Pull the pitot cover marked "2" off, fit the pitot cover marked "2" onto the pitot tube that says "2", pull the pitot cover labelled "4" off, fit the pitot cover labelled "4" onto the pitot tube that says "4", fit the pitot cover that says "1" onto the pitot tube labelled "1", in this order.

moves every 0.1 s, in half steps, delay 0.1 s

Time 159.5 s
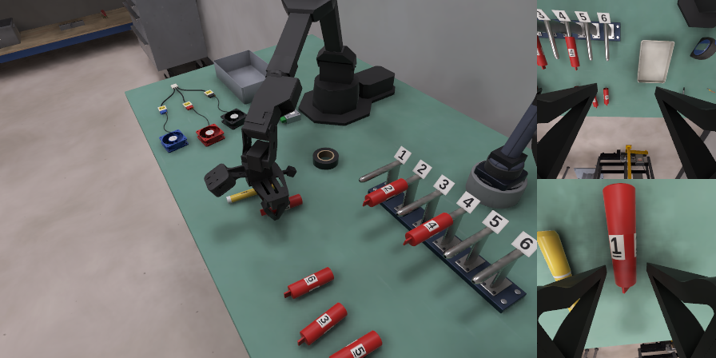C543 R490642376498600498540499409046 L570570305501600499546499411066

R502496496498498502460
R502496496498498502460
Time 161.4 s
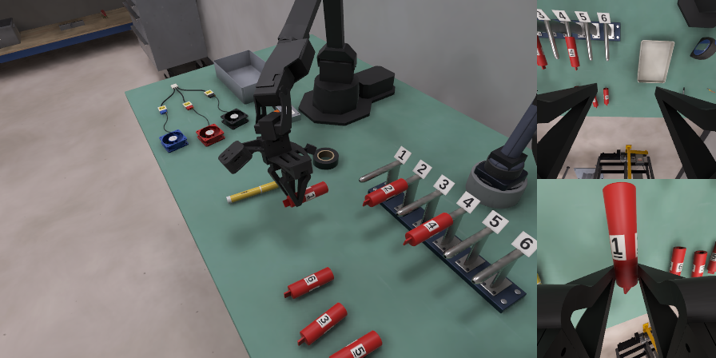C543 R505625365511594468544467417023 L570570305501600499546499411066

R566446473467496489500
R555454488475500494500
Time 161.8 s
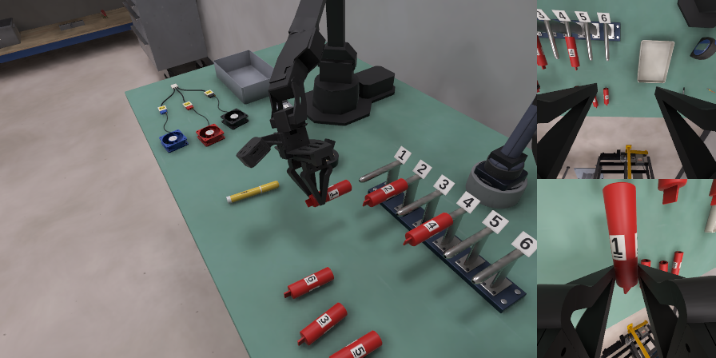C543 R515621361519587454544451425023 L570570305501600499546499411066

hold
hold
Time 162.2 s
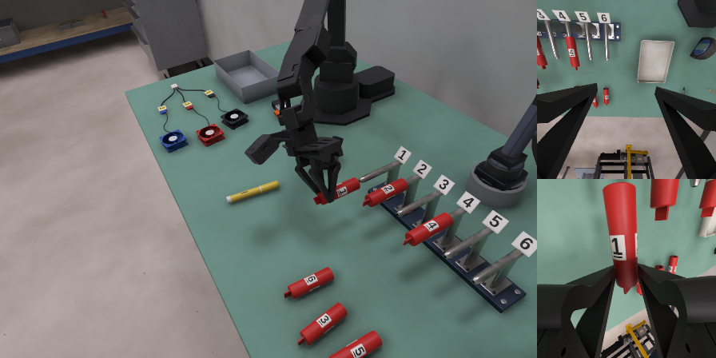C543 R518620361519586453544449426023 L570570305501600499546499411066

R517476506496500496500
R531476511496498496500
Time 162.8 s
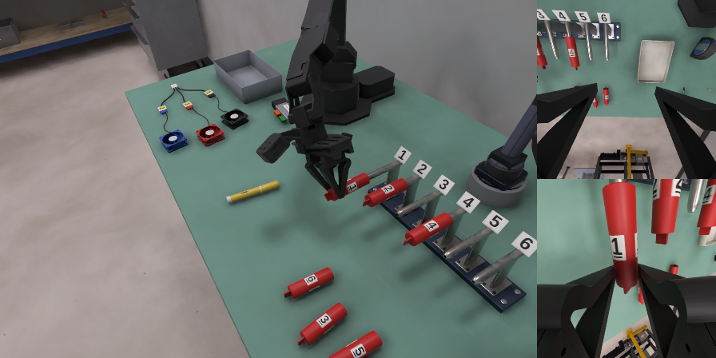C543 R524621365522587455544450426023 L570570305501600499546499411066

R589478525496492496500
R591478523
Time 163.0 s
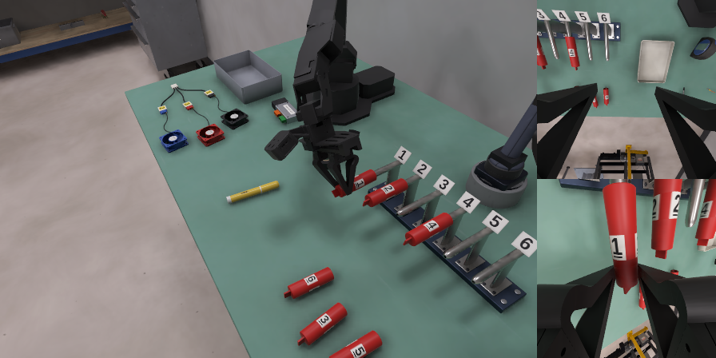C543 R527621366522587456543450425023 L570570305501600499546499411066

R587476523494490499500
R570478517494494499500
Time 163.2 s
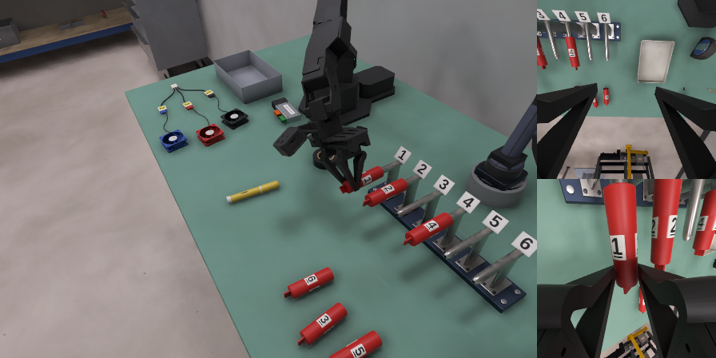C543 R530621368522587455544450425023 L570570305501600499546499411066

R556478513494494501500
R547478507
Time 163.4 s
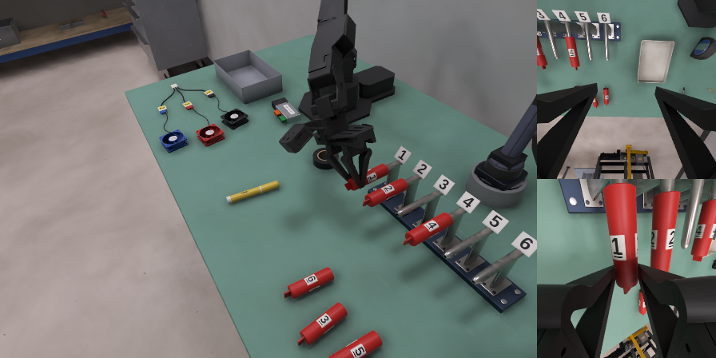C543 R533621370522586454543449425023 L570570305501600499546499411066

hold
hold
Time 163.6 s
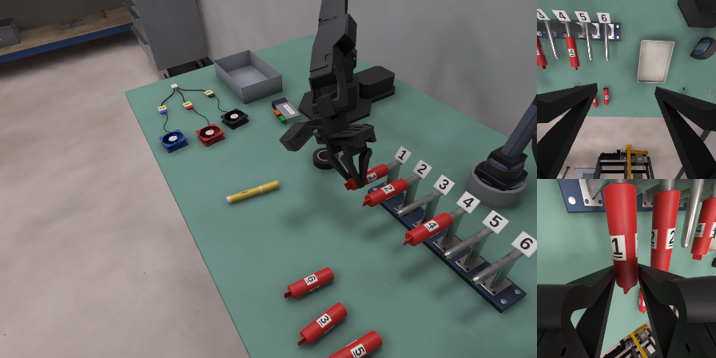C543 R533621370521586453543449425023 L570570305501600500546499411066

R526480499496494498500
R508480495496498498516
R503480494496500498500
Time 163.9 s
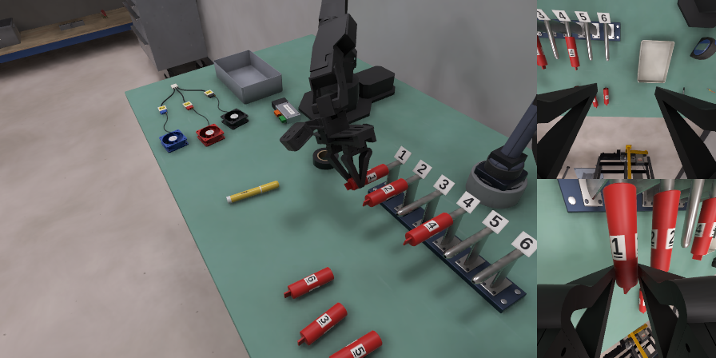C543 R533621370521586453543449425023 L570570305501600500546499411066

hold
hold
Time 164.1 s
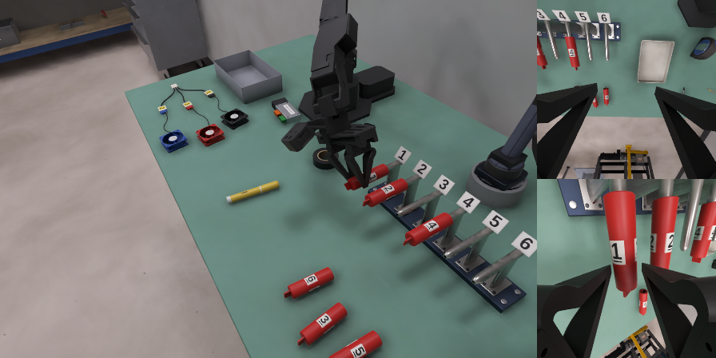C543 R534621370522586454543449425038 L570570305501600500546499411066

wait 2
R492460499492502501500
R487438507
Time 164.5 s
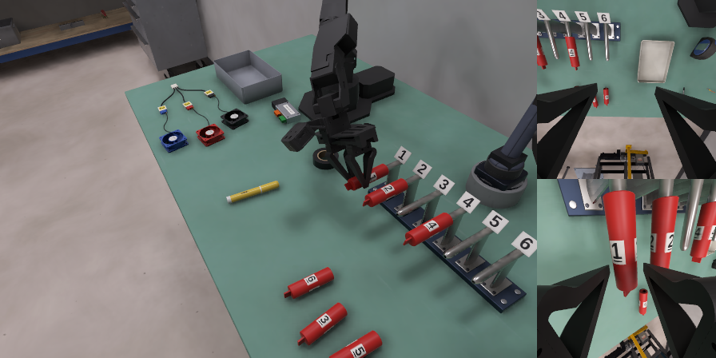C543 R534621370522586454543449425039 L570570305501600500546499411066

R475404513
R465382516490500503500
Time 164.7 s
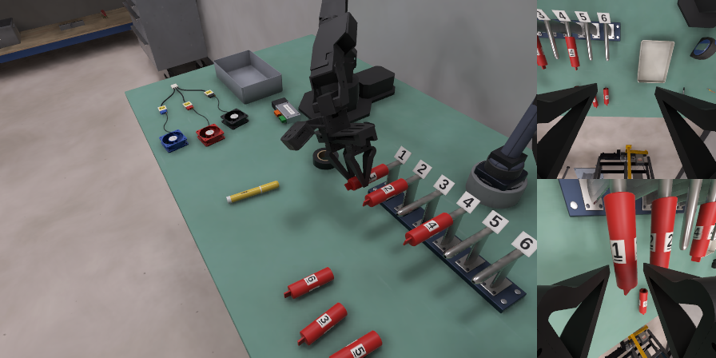C543 R534619371522586454542449425039 L570570305501600500546499411066

R458372506490500503500
R458380498
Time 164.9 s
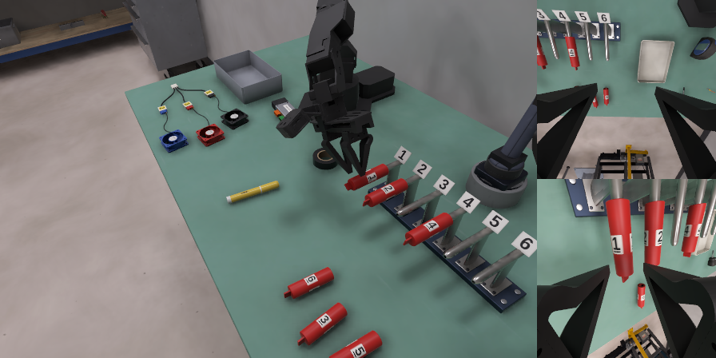C543 R532613373522586454542449425039 L570570305501600500546499411066

R465400493
R475422490
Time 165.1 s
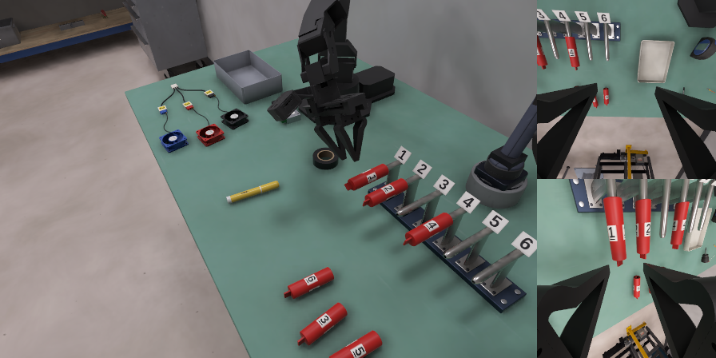C543 R528605373521586453542449425039 L570570305501600500546499411066

hold
R491458495
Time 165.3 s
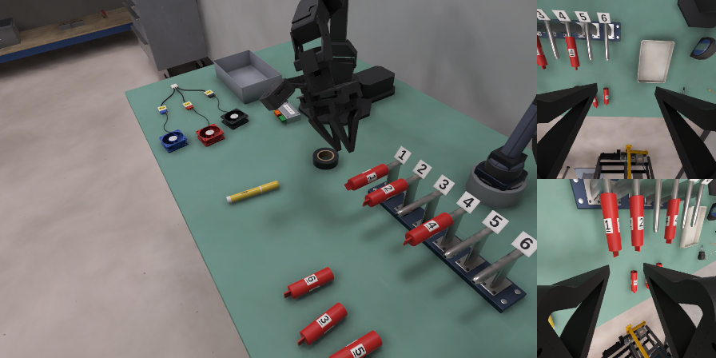C543 R526600373521586453542449425039 L570570305501600500546499411066

hold
hold
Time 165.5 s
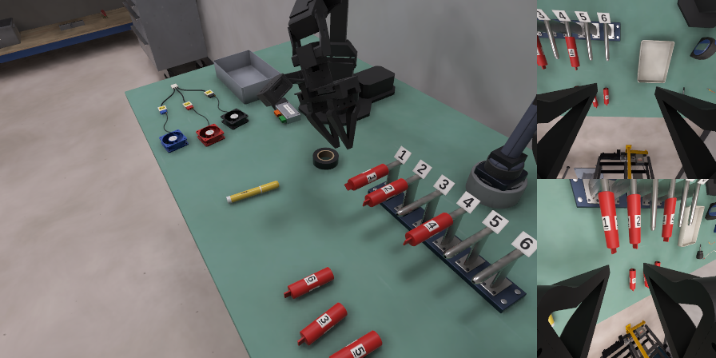C543 R525599373521586453542449425039 L570570305501600500546499411066

hold
hold
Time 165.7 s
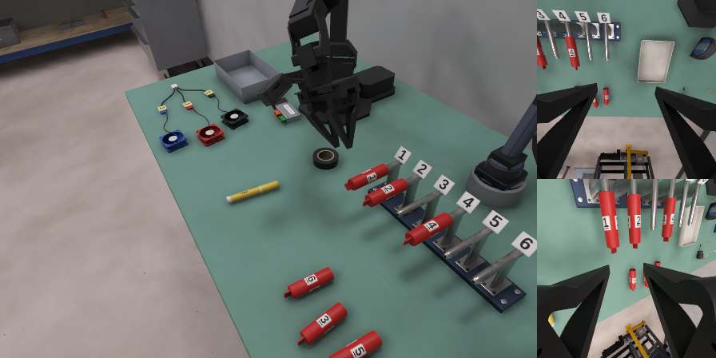C543 R525599373522586453542449425039 L570570305501600500546499411066

hold
hold
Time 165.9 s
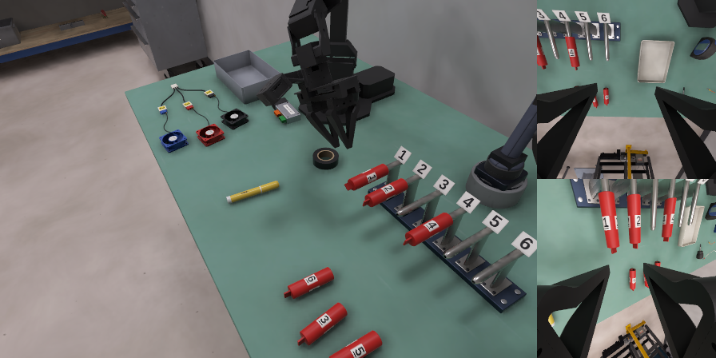C543 R525599373521586453542449425039 L570570305501600500546499411066

hold
hold
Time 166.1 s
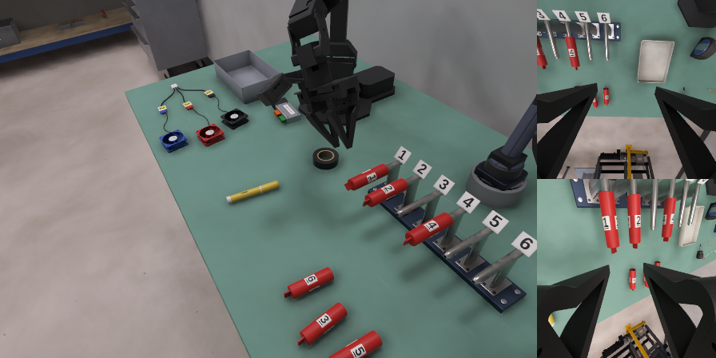C543 R525599373521586453542449425039 L570570305501600500546499411066

hold
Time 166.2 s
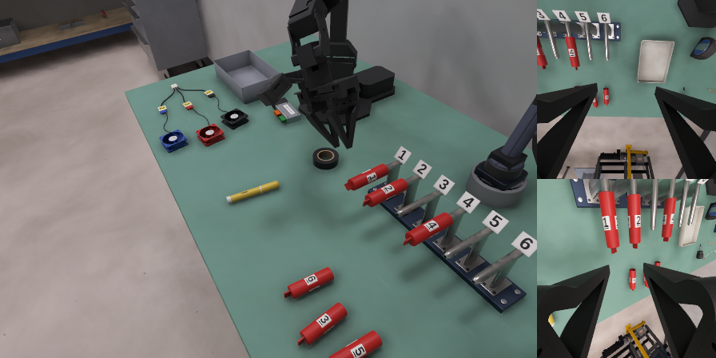C543 R525599373521586453542449425039 L570570305501600500546499411066

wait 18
R498472496
done
